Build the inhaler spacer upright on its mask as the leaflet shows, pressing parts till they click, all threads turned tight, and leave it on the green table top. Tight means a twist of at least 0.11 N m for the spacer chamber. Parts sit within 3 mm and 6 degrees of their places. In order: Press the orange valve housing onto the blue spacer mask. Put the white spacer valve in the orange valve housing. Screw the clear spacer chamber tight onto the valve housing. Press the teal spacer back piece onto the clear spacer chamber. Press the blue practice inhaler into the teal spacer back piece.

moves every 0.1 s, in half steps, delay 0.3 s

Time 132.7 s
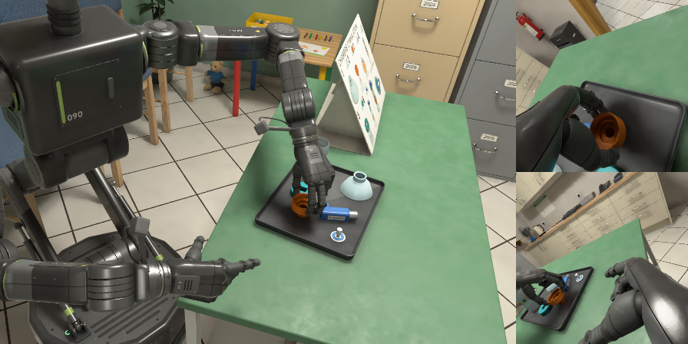C537 R496656393539534585591500458072t515488623i515605624m506544575r490540567l478539560e385666386 L539670448499600500457500590052t515488624i523421625m506420625r490460565l479461558e523615548

L503438502501480498500r500500497l500500498
L515440513501474498500e500478503
L541446529500468500500r500499497l500500498e496478512
L565458547500466500500
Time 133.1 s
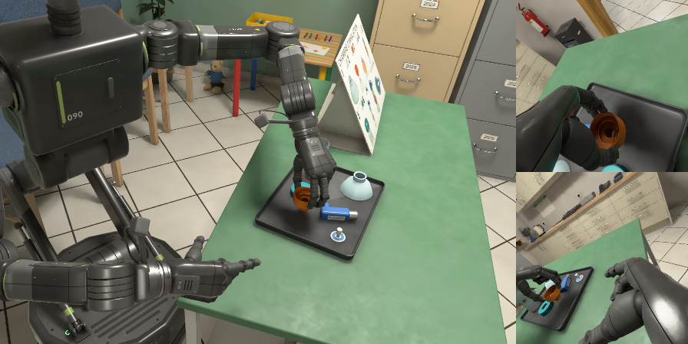C537 R496656393539534585591500458072t515488623i515605624m506544575r490540567l478539560e385666386 L539664448499600500451500587051t515487624i524421625m506420625r490460561l479461555e523614548

L578470556500468500500t502473495r500499497l500499498
L584478561500468500500
L587480560500470500500
L584484558501472498500r499499499l500499499
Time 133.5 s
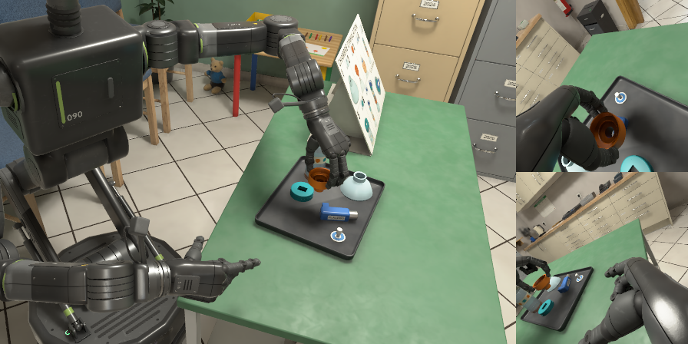C537 R496656393539534585591500458072t515488623i515605624m506544575r490540567l478539560e385666386 L549654455500600500433500574051t515487624i524421625m507420625r490459558l479461553e522610551

L576488555501474498500
L563494546501474498500
L542500530501476498500
L521508515501480498500
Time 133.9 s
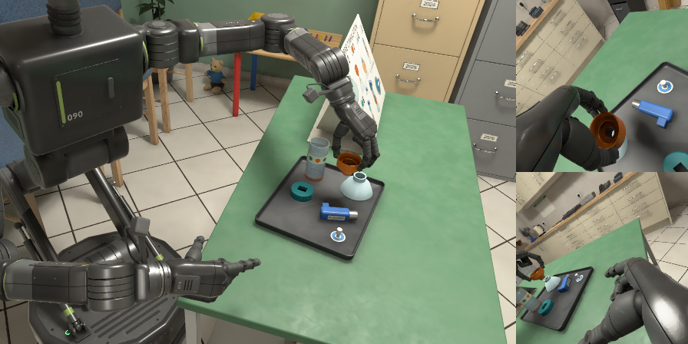C537 R496656393539534585591500458072t515488623i515605624m506544575r490540567l478539560e385666386 L569651468499600500418500557051t515487624i524421625m507420625r490458556l478459551e520610556

L505516506500484500500
L499516502498488499500e500498500
L496508499
hold
